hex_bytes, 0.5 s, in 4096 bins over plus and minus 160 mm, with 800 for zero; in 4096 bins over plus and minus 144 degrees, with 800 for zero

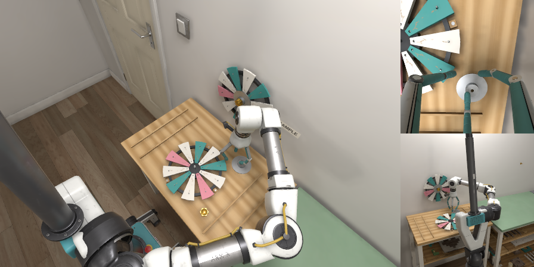R 161 824 427, 0 100 1, 97 0 24, 58, tips 0 -35 200, 31 17 199, -30 18 200. Camera 867, 0 83 56, 100 -1 0

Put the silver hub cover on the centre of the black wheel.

72C90B8447FF7FE80AAB3800800800800800800800800800
